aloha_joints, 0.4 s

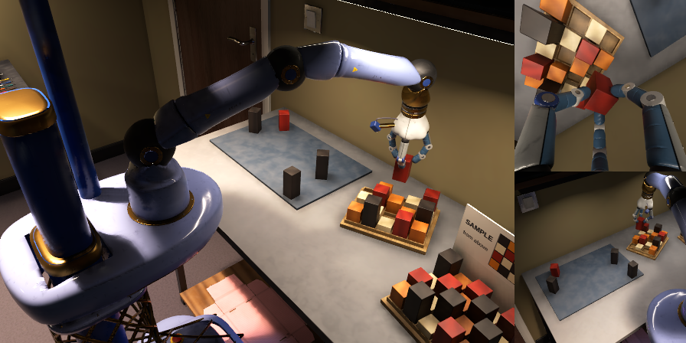R joints 23 60 -5 45 11 71 -52, 661 -250 170, 11 5 -99, 91 39 13, 37, tips 0 -24 145, 25 12 146, -24 12 146. Torso joints 567. Base. Camera -239 -808 817, 49 67 -57, 80 -60 -2
[0.395, 1.039, -0.095, 0.791, 0.189, 1.238, -0.902, 0.26, 0.000, -0.024, 0.145, 0.025, 0.012, 0.146, -0.024, 0.012, 0.146, 0.567, 0.000, 0.000, 0.000]

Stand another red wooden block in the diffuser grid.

[0.403, 1.061, -0.094, 0.789, 0.189, 1.216, -0.911, 0.15, 0.000, -0.018, 0.143, 0.011, 0.008, 0.141, -0.011, 0.008, 0.141, 0.567, 0.000, 0.000, 0.000]
